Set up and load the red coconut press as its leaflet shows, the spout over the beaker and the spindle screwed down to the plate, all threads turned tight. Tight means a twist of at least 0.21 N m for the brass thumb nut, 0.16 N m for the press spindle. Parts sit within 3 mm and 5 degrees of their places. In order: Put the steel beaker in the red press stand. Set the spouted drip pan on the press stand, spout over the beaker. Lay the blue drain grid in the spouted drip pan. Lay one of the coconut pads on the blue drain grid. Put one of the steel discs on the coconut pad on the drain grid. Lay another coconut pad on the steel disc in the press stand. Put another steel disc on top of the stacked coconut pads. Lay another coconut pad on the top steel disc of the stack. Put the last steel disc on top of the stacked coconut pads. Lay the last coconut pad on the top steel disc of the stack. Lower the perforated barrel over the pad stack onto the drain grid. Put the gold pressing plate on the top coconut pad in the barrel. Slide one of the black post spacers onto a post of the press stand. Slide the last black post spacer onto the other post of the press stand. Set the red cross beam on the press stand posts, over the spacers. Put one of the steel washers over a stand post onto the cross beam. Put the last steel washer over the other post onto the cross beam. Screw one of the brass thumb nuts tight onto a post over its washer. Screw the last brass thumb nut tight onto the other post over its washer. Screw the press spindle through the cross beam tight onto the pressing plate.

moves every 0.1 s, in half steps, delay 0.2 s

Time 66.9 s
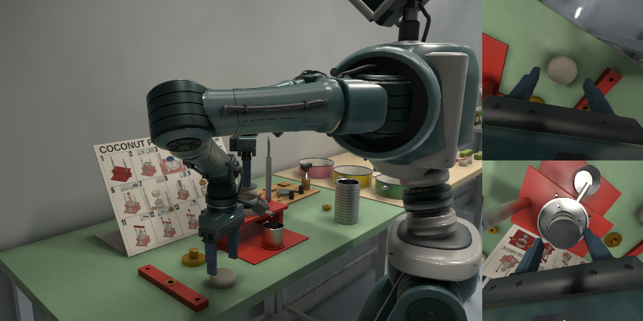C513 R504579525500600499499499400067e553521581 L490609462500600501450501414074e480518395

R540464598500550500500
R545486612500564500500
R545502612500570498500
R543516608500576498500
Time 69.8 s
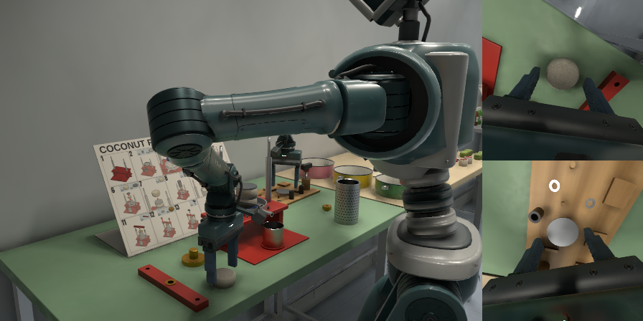C513 R538611611499600499404500527070e606526598 L490615462500600501450501414074e479522397

hold
hold
L500500500500500500478
hold
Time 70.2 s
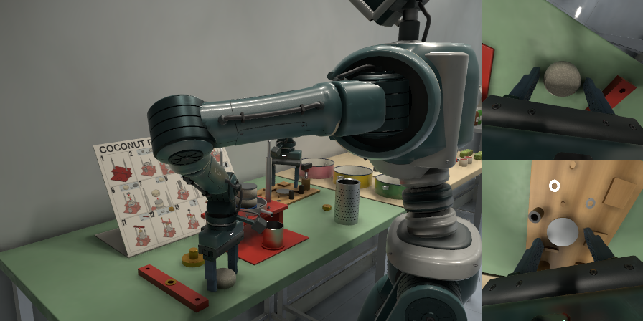C513 R538611611499600499404500527070e606526598 L490619462500600501450501414074e479524398

hold
hold
hold
hold
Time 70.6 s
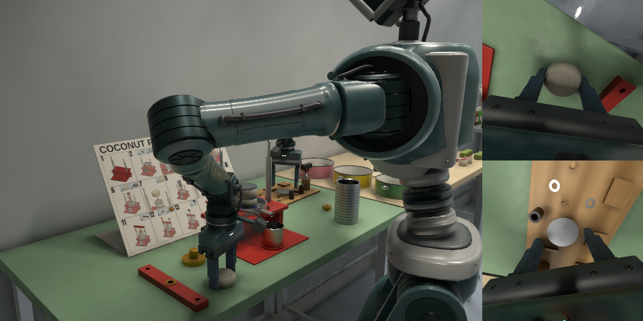C513 R538611611499600499404500527070e606526598 L490619462500600501450501414056e479524398

L502482504
L503462512e498478508
L515438535e493466526
L530422557
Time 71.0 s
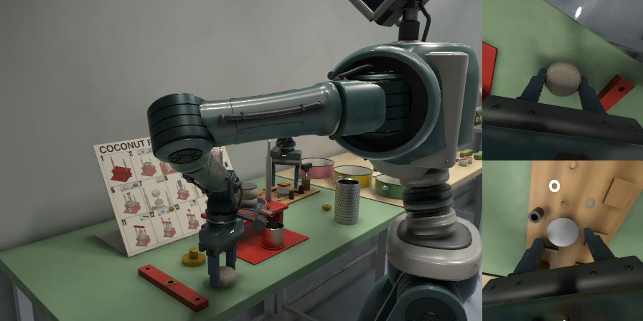C513 R538611611499600499404500527070e606526598 L490616463500600501450501414054e479523398

L541412572498500500500
L545410576
L547412582
L546416588
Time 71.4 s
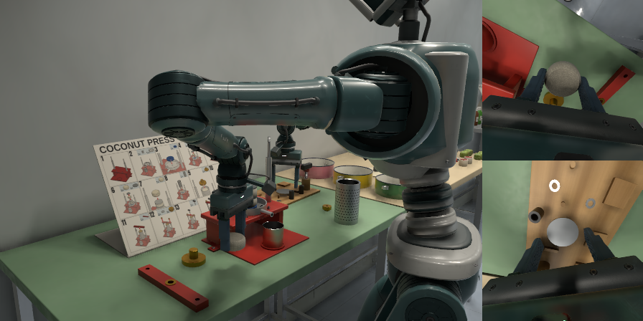C513 R538611611499600499404500527070e606526598 L497599475500600500450500414054e477516406

L540424594e508462592
L532430601e516466599
L521442611e522474599
L509456618
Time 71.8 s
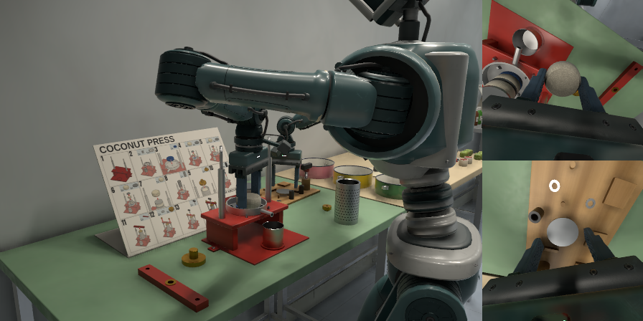C513 R538611611499600499404500527070e606526598 L506582494500600500450500414054e478507424

L489480614
L476500601
L477520565
L485528533
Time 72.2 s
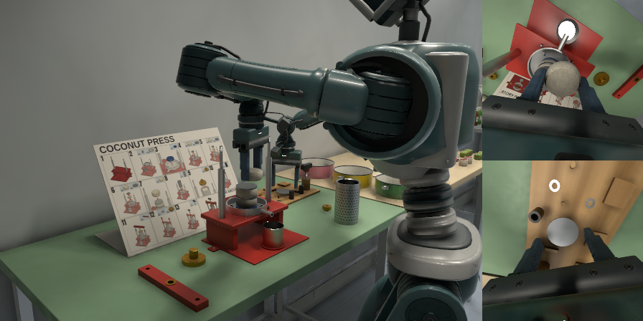C513 R538611611499600499404500527070e606526598 L507574518501600500450500414054e483504446

L492520510
L496508502
hold
hold
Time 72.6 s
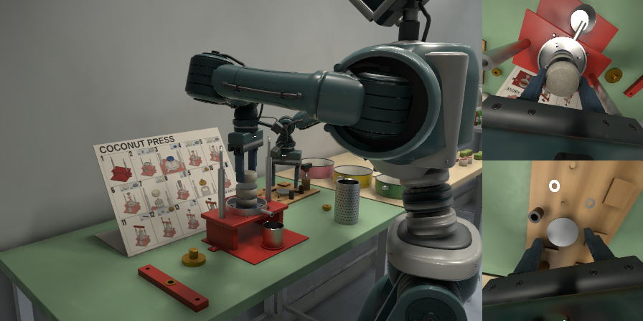C513 R538611611499600499404500527070e606526598 L504578525501600500450500414054e486509453

L500506498502500502500
L500514498
L500516500
L500514500
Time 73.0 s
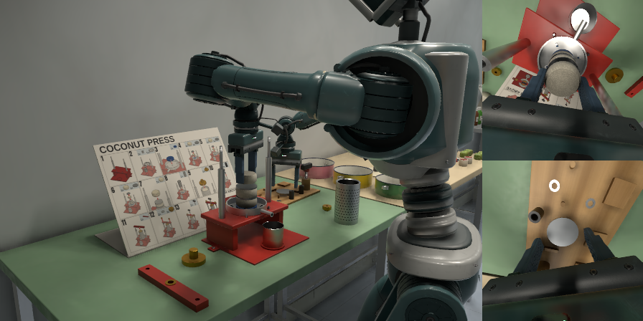C513 R538611611499600499404500527070e606526598 L504579525500600501450501414054e486509453

L500508500
hold
hold
L500502500500500500513
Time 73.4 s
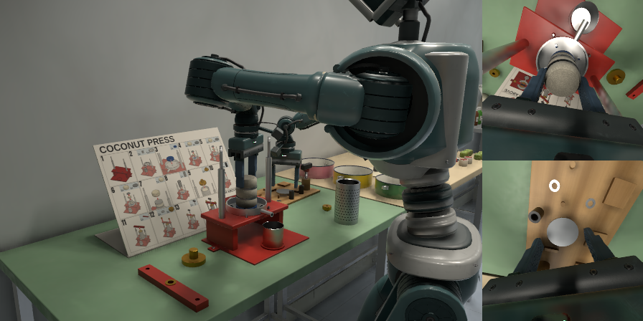C513 R538611611499600499404500527070e606526598 L504582525500600501450501414054e486510453

hold
hold
hold
L500492500
L500478500
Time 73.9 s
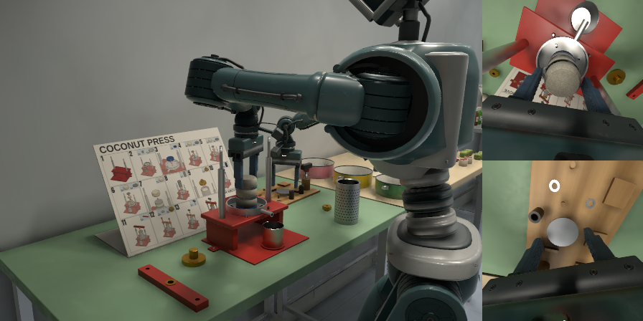C513 R538611611499600499404500527070e606526598 L504582525500600501450501414067e486510453

L508462492
L523452481
L528456457500498500500
L521472429500494500500
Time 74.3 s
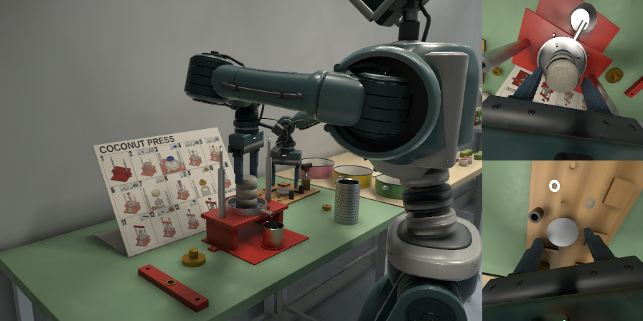C513 R538611611499600499404500527070e606526598 L505578525500600501450501414067e486508452

L502496406500490500491
L476518397498486500500
L456536400498484498490e474506399
L444546408498484498500
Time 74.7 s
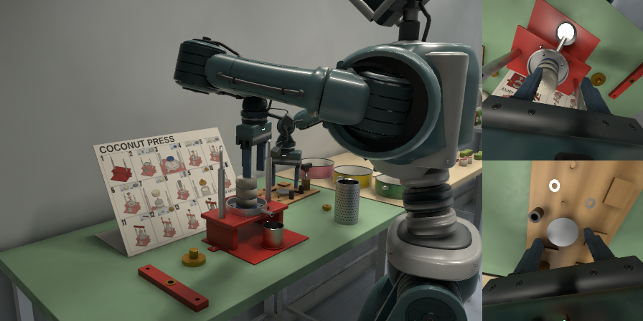C513 R538611611499600499404500527070e606526598 L509572511499600502453501412061e482503441

L433554419500484500493
L427562431500484500500
L422570447500486500494
L417574464498488500500
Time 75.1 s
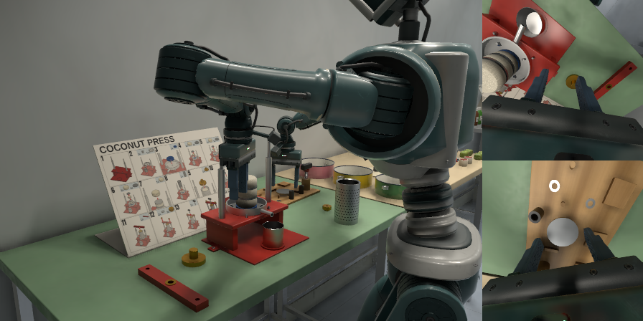C513 R538611611499600499404500527070e606526598 L497581491500600501464501407044e478506420

L419576485498490500500
L426572509
L445562522
L467544523
